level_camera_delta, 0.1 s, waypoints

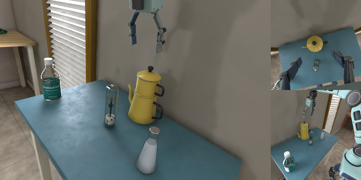R 54 107 591, 17 97 19, 74 0 -67, 113. Base. Camera 468, 6 45 89, 99 -14 0

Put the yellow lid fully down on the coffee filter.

R499499498499500501525 B500500500
